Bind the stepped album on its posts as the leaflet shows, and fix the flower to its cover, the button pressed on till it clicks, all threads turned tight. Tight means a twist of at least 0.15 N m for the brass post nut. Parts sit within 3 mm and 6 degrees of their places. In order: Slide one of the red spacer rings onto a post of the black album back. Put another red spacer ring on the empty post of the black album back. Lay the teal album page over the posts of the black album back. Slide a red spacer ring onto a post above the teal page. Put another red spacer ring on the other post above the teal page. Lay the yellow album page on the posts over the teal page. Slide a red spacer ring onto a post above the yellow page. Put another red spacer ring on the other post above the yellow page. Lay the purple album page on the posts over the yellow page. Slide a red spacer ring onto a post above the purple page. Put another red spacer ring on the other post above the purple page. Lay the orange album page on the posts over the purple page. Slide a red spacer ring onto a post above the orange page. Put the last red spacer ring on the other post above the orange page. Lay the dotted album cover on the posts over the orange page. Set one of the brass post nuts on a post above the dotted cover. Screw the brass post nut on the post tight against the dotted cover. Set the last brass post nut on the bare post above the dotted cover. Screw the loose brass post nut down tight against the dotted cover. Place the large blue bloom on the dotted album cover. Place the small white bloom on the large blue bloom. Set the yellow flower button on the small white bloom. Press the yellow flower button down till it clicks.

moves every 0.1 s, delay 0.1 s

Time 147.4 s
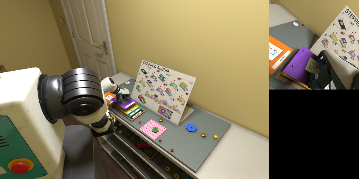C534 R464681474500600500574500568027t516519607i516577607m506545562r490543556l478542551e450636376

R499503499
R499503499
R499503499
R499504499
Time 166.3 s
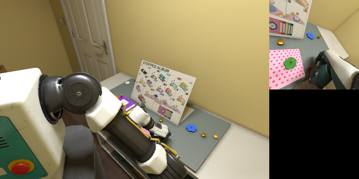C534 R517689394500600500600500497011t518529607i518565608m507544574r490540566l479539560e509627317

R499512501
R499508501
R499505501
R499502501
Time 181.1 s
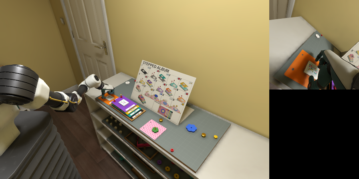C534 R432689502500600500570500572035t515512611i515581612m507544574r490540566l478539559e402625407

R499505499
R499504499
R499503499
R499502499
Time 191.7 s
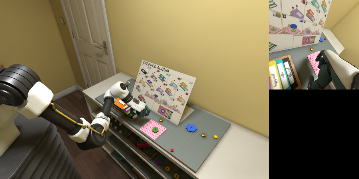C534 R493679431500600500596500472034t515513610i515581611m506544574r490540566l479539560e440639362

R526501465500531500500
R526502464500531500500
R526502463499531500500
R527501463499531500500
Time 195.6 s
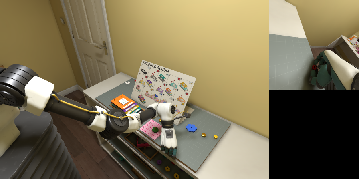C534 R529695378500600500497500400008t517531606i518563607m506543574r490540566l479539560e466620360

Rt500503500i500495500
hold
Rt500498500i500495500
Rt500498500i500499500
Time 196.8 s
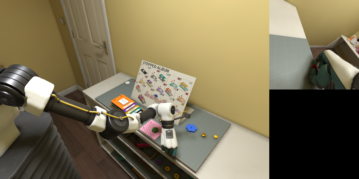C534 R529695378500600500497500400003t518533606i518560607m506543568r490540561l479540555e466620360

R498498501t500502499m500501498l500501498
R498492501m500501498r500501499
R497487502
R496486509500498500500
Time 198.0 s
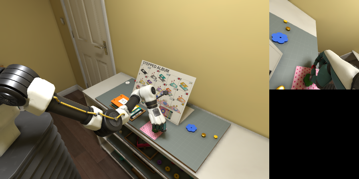C534 R516683410500600500542500409003t518533606i518559608m506544565r490542558l479541553e458626368

R468486547500470500500
R467487545501470500500
R467489544501470500500
R466492542500470500500
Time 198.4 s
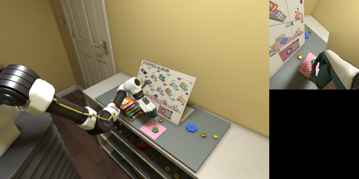C534 R504678430500600500576500435003t518533606i518559608m506544565r490542558l479541553e447631374

R466494542500471500500
R465495542500471500500
R464496542501470500500
R463498542501470500500
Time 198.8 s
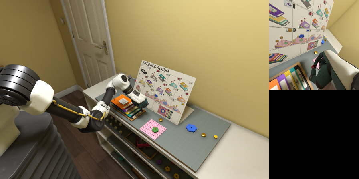C534 R491676449500600500596500472003t518533606i518559608m506544565r490542558l479541553e436635381

R461498544501470500500
R460498546500471500500
R459499547500472500500t499502500i501496498
R461498545501476500500
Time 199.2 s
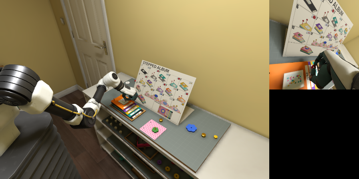C534 R476676469500600499599500515003t518533606i518559608m506544565r490542558l479541553e425636388

R464497541501479500500
R470496534501483500500
R475496527501488500500
R482496519501492500500
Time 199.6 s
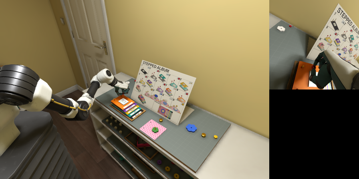C534 R462675486500600500591500542004t517533607i519559608m506544565r490542558l479541553e416632397

R487496513500495500500
R493497506
hold
hold
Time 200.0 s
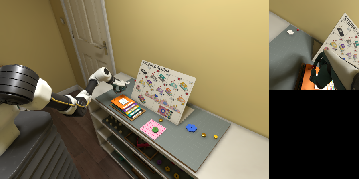C534 R458674491500600500588500548004t517533607i519559608m506544565r490542558l479541553e413629402

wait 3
R500498499
hold
hold
Rt501503498
hold
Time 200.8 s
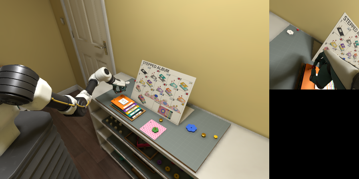C534 R459675491500600500588500547004t517533607i519559608m506544565r490542558l479541553e414629402

hold
R499499499
R499502499
R500503498
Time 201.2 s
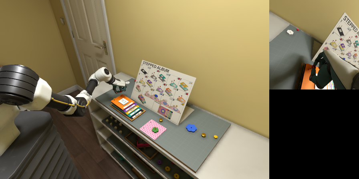C534 R459675491500600500588500547003t518533606i519559608m506544565r490542558l479541553e414629402

R500504498501499500500
R500503499
R499503499
R499503499
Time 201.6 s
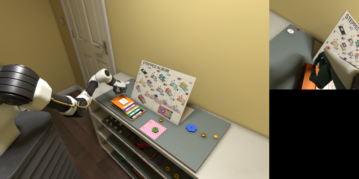C534 R459677491500600501588500548003t518533606i519559608m506544565r490542558l479541553e414630401

R499504499
R499504499
R499504499
R499503499
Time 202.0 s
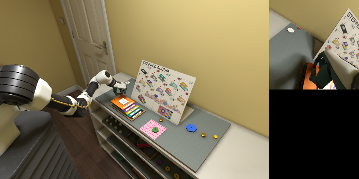C534 R459679491500600501588500548003t518533606i519559608m506544565r490542558l479541553e414630401

R499503499
R499503499
R499504499
R499504499
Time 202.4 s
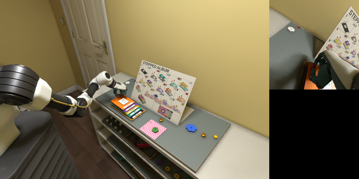C534 R459682491500600501588500548003t518533606i519559608m506544565r490542558l479541553e414630401

R499504499
R499503499
R499503499
R499502499
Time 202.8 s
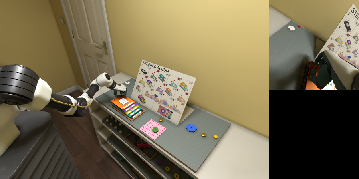C534 R459684491500600501588500548003t518533606i519559608m506544565r490542558l479541553e414630401

hold
R499498499
hold
hold
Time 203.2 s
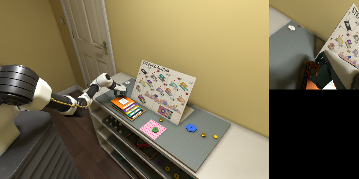C534 R459684491500600501588500548003t518533606i519559607m506544565r490542558l479541553e414629401

hold
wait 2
Rt500502499
Rt500501500i500498499
R499498499t500499500i500501500
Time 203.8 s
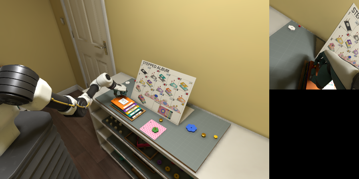C534 R459684491500600501588500548003t518533606i519559607m506544565r490542558l479541553e414629401

Rt500497500i500502500
Rt500495501i500504500
Rt500496501
Rt500499500
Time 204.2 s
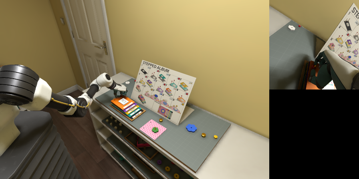C534 R459684491500600501588500548009t518529607i518562607m506544565r490542558l479541553e414630401

Rt500500499
hold
R499493499i500501500m500500501r500500501l500500501
R499486499
R501478497500502500500m500499504r500499503l500499502
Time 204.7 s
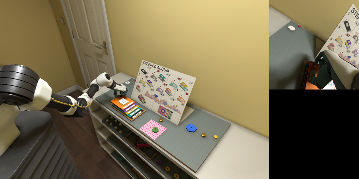C534 R459683490500600501588500548010t518529606i518564608m506544565r490541559l479541553e414630401

R505473491500504501500i499501500m500499505r500499505
R511475479501508501500m500500506l500500502
R520483465503514501500t500500501m500500505r500500504l500500502
R526491454504519501500
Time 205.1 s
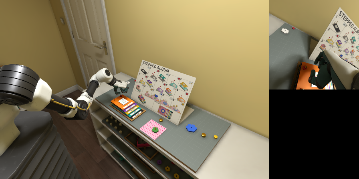C534 R462674485499600502591500540010t518529606i517565608m506544571r490540564l478540555e415632398

R530495449504521502500l500500502
R527497452503519501500m500500501
R523498458503516501500l500500502
R517498468502511500500r500500501l501499502
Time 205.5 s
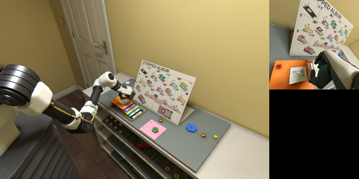C534 R473672465499600508599500514010t518529607i517565608m506543574r490541565l478540558e423638383

R512497477501507500500
R507497487500504500500
hold
R500499499
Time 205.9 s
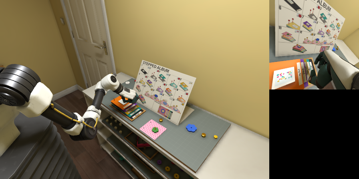C534 R478672456499599510600500504010t518529607i517565608m506543574r490540566l479539559e428640375

R499499499
R499498499
hold
B504500504
B510499511
B517499518
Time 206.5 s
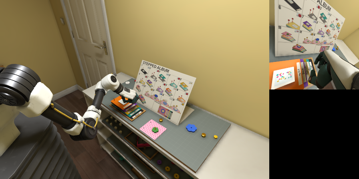C534 R477671458499599510600500505010t518529607i517565608m506543574r490540566l479539559e428640378

B524499526
B530499533
B536499539
B540499543
